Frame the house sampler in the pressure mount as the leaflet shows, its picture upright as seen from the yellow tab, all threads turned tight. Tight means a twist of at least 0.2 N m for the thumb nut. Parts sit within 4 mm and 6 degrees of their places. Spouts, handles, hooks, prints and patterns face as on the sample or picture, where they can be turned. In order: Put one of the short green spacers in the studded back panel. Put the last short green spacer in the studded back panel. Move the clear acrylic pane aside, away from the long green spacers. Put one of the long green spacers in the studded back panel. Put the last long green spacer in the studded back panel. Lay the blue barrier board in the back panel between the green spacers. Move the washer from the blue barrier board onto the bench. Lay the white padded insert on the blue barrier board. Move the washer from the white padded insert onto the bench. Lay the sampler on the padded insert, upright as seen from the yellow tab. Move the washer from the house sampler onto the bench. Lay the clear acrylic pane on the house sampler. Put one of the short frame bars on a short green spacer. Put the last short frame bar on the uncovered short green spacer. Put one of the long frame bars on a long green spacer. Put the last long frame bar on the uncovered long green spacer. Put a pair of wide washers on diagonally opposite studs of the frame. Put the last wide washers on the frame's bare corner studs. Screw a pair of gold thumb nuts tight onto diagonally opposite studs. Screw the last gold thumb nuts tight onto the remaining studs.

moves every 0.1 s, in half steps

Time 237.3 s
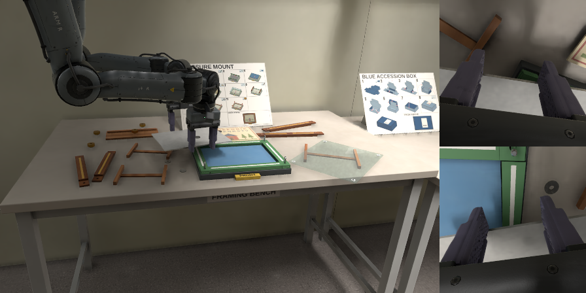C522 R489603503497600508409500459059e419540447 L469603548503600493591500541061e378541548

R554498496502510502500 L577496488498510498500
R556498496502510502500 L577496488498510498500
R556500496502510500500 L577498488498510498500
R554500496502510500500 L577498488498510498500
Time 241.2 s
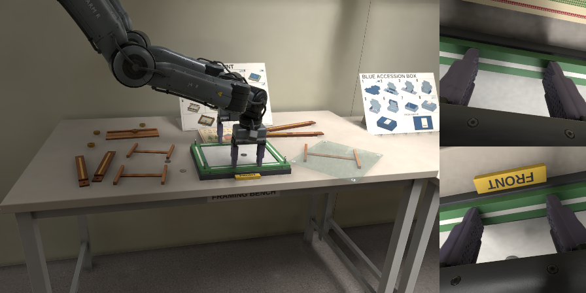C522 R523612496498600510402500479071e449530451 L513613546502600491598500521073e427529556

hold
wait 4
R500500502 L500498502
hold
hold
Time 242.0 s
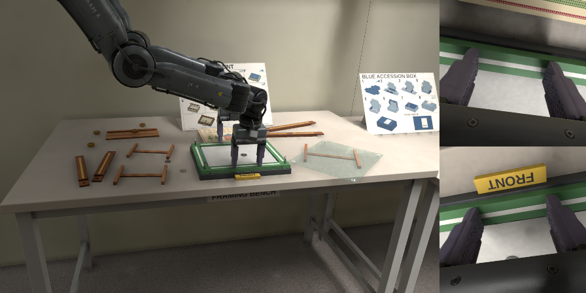C522 R523612496498600510402500479071e449530451 L513612546503600491598499521073e426529556

hold
R500488500 L500492500
R500472498 L500480500
R493452495498504500500 L500466500
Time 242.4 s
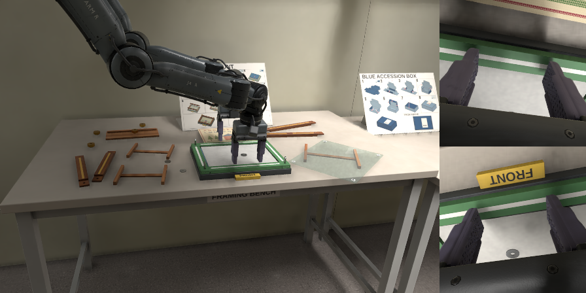C522 R524609496499600510402501479071e448530451 L513610547503600491598499521073e426530556

R484442491496510501470 L498458502
R464458480492522499500 L496456509504500501500
R446482469488532500500 L497460517509500502500
R446496471488530500500 L494478521513500504500
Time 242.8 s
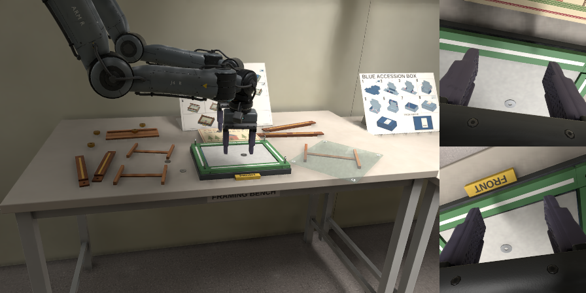C522 R514600491500600503400500498059e437535448 L512600549502600495598500521073e423531556

R464500480492520501500 L494494523513500504500
R484500493496510501500
L501500504
L500500500
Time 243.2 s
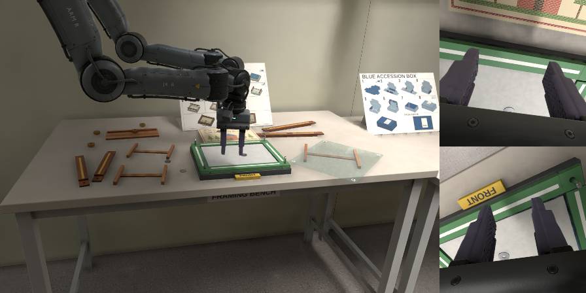C522 R511600489500600500400500505041e433537446 L511600552500600500598500521073e423531558

R500500498
hold
R500500500
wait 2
B502503499
B505511494
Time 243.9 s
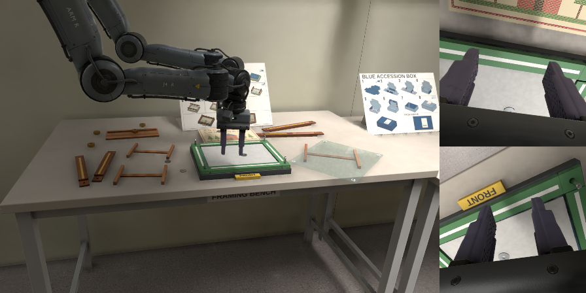C522 R511600489500600500400500505041e433537446 L511600552500600499598500521073e423531558

B509523486
B513534479
B517543474
B520550469
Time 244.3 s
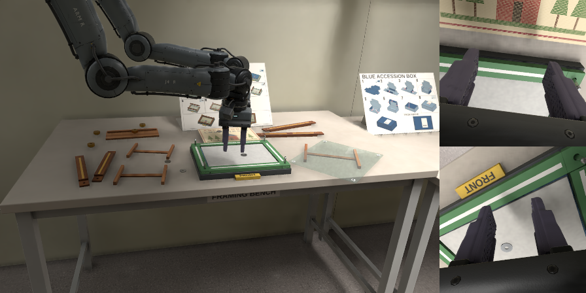C522 R513600497500600500401500511041e433537458 L517600559500600500599500515073e430531571

B522555466
B523557465
B523557465
L502500500 B522553467
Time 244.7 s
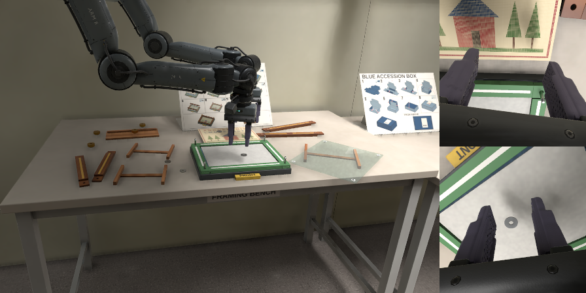C522 R518600510500600500402500521041e434537480 L529600572500600500600500504073e443531592

B519548471
B516541475
B512531480
B508520487
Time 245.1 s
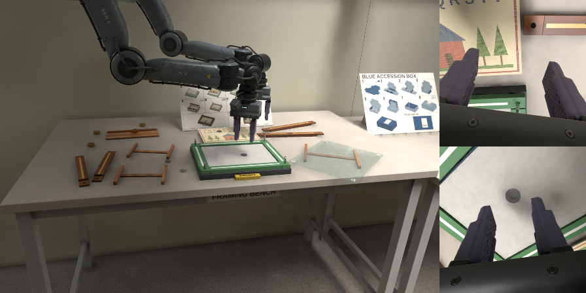C522 R523600520500600500404500529041e436537496 L539600580500600500600500496073e455531607

B504509494
hold
hold
hold
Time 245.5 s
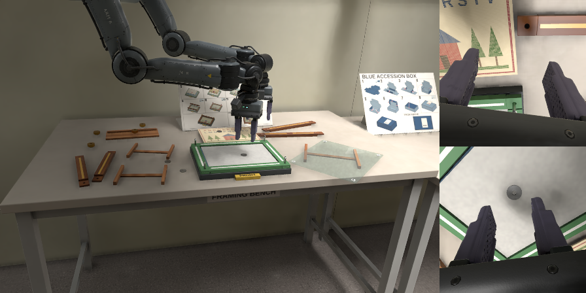C522 R523600520500600500405500530041e437537498 L540600580500600499600500495073e456531609

hold
R500522502
R498544500
R498556500
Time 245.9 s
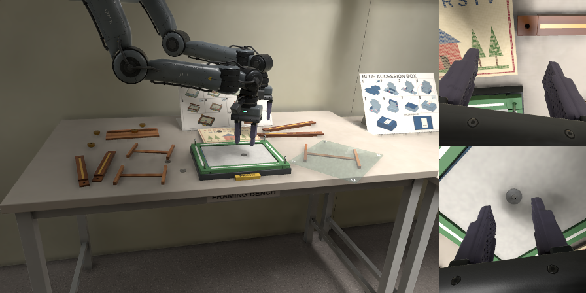C522 R523605520500600500405500530041e437537497 L540600580500600500600500495073e456531609

R498556502
R498542500
R500526500
R502512500
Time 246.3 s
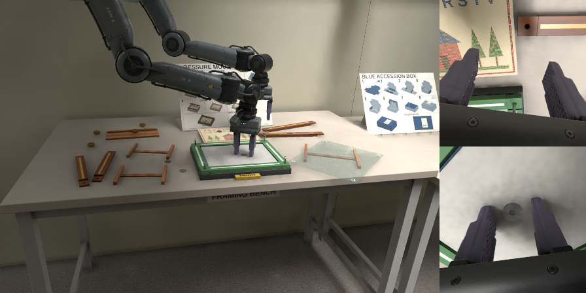C522 R523614520500600500405500530041e440536496 L540600580500600500600500495073e456531609

hold
R500504500500500500479
hold
hold
hold
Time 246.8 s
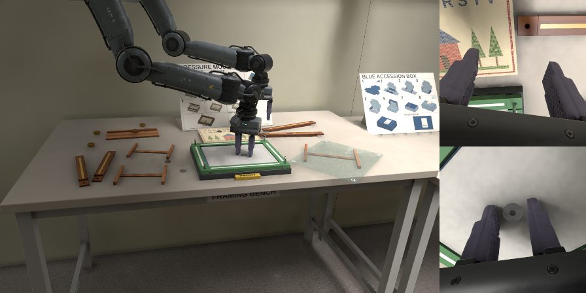C522 R523614520500600500405500530026e440536496 L540600580500600500600500495073e456531609

hold
hold
R498504500500500500490
R498504500500500500490
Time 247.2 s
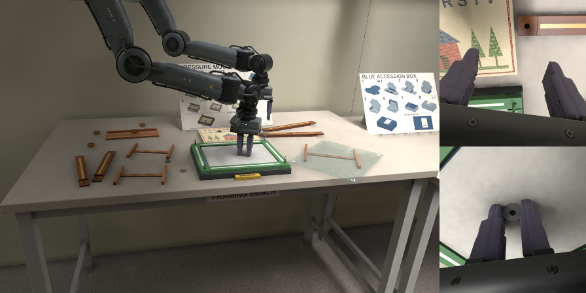C522 R523614520500600500405500530021e440536496 L540600580500600500600500495073e456531609

R498504500500500500490
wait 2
R498488500
R496468501500502500500
R487442508500510500500
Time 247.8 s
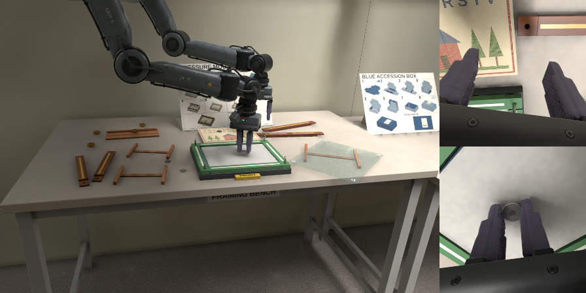C522 R523609520500600500405500532021e438537496 L540600580500600500600500495073e456531609

R473432519500520500500
R448450538500536500500
R427476554500550502500
R417492560500558502500
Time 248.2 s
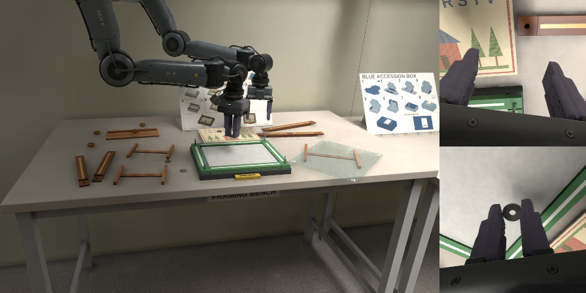C522 R510600530500600500419500559021e427540498 L540600580500600500600500495073e456531609

R417498560500560500500
R419500560500558500500
R419502560500558502500
R419502560500560502500
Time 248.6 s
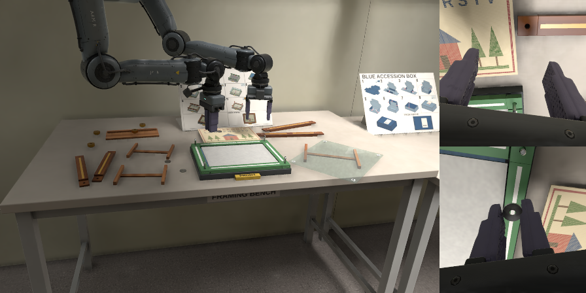C522 R492600543500600500454500589021e416541495 L540600580500600500600500495073e456531609

R419500560500558500500
R419500558500556500500
R425500555500554500500
R443500543500544500500
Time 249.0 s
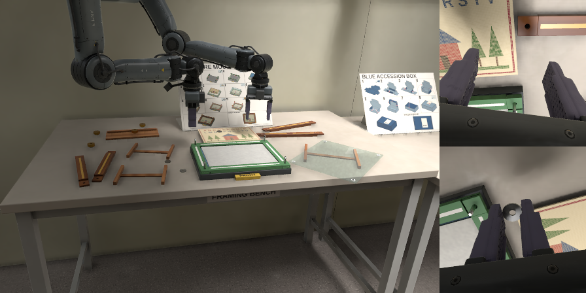C522 R476600554501600499491501600021e412541491 L540600580500600500600500495073e456531609

R462500527502530502500
R482500513502514502500
R493500505
hold
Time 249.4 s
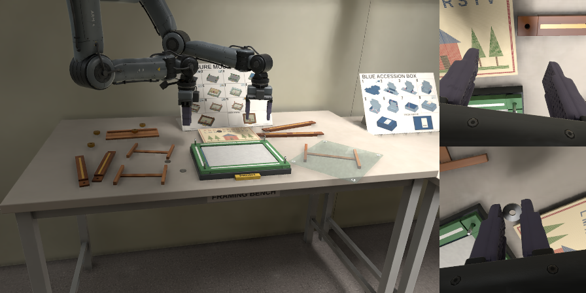C522 R471600558500600500505500600021e411541491 L540600580500600500600500495073e456531609

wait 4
R500500498
hold
hold
hold
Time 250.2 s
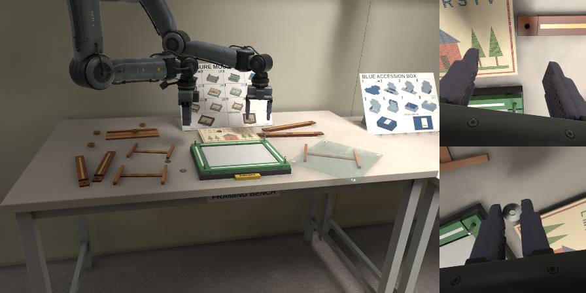C522 R471600557500600500504500600021e411541491 L540600580500600500600500495073e456531609

R500518500
R500540500
R500562500
R500572500
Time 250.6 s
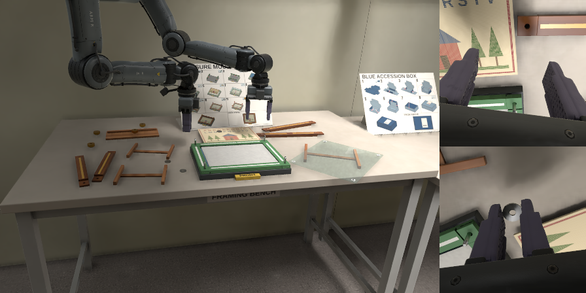C522 R471608557500600500504500600021e409541494 L540600580500600500600500495073e456531609

R500566500
R500552500
R500534500
R500520500
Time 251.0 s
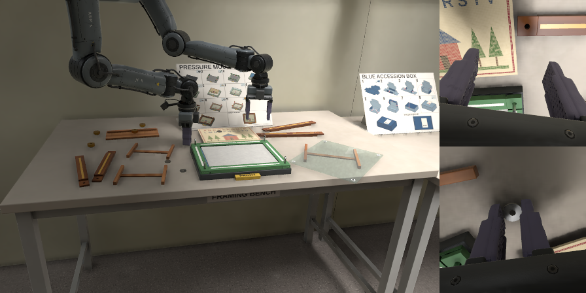C522 R471620557500600500504500600021e408541499 L540600580500600500600500495073e456531609

hold
R500502500
hold
hold
R500500500500500500512
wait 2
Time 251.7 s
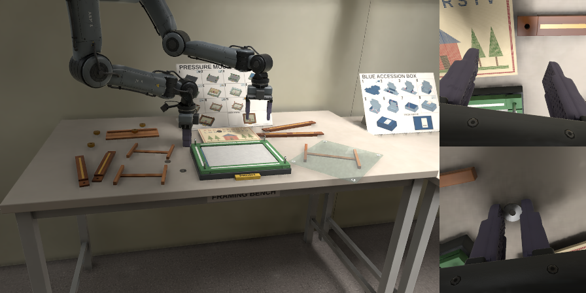C522 R471621557500600500504500600024e408541499 L540600580500600500600500495073e456531609

hold
hold
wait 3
R500482500 L493498497500496500487
R502458500 L487494494500492500500
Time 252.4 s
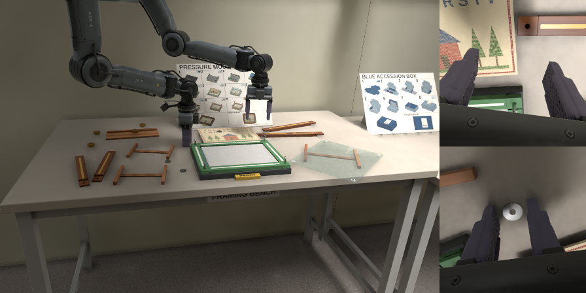C522 R471620558500600500504500600033e407541498 L539600580500600500600500497073e455531609

R504432497498498500500 L480492489500490500500
R505418495498496500500 L477492488500488500500
R504446497500496500500 L486494492500490500500
R502482500 Le509496506
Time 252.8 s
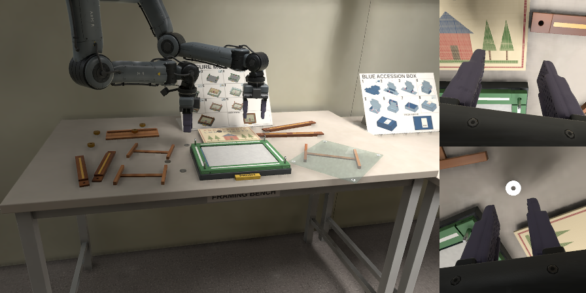C522 R472605557500600500502500600033e410541493 L535598578500600500600500505060e451533608

Le522490510
R502500502 Le522490510
Le522490510
Le524488510
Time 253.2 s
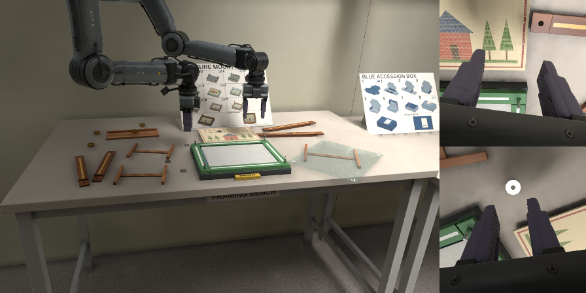C522 R472605557500600500502500600033e410541493 L535598578501600500600499505060e456531610

Le526486511
Le531484513
Le531482515
Le531480515
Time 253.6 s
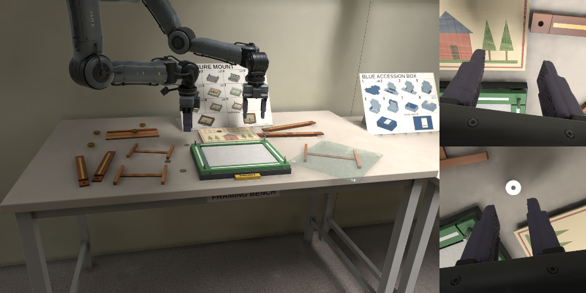C522 R472605557500600500502500600033e410541493 L535598578501600500600499505060e462528614

Le533478516
Le534478518
Le534476520
Le532474521
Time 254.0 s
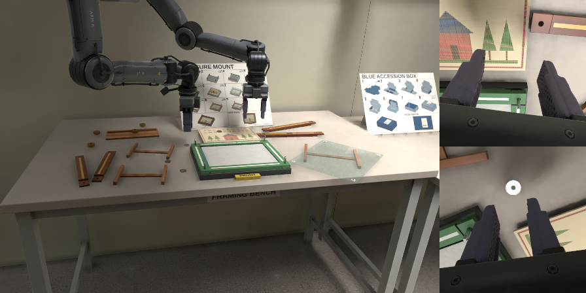C522 R472605557500600500502500600033e410541493 L535598578501600500600499505060e469523618

Le532472519
Le532472519
Le530470519
Le527470515
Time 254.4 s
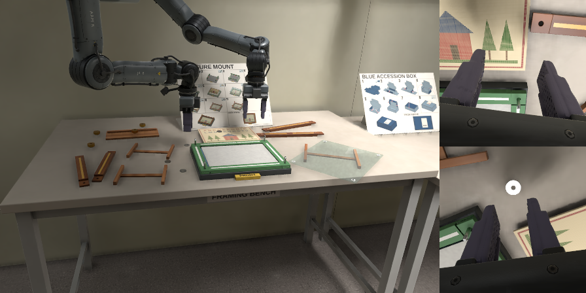C522 R472605557500600500502500600033e410541493 L535598578500600500600500505060e476517623

Le527470513
Le527470513
Le526468511
Le526468509
